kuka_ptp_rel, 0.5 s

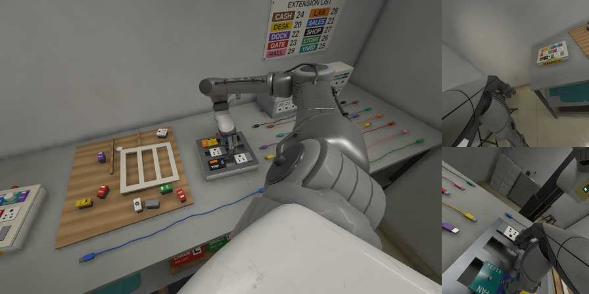R joints 29 81 -42 93 112 -99 -127, 424 -539 71, 1 0 -100, -80 60 -1, 75, tips 11 5 133, 26 97 135, 7 96 135, -11 43 71. L joints 35 137 -59 133 102 -19 19, 404 565 309, 0 0 -100, -100 0 0, 104, tips 9 10 133, 25 -112 135, 6 -113 135, -11 -113 131. Torso joints 782. Base. Head -52 46. Camera 98 -60 643, 42 -55 -72, -79 -61 0

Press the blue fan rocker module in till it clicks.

R: PTP_REL {A1 2.79, A2 1.85, A3 2.08, A4 8.88, A5 3.51, A6 -1.07, A7 8.27}
R: GRIP(74.1)
R: SET_index({index_x 0.0, index_y -1.2, index_z 0.0})
L: PTP_REL {A1 0.58, A2 0.29, A3 -0.88, A4 0.03, A5 0.86, A6 0.31, A7 -1.20}
SET_base({forward 0.2, left 0.0, turn_left 0.05})
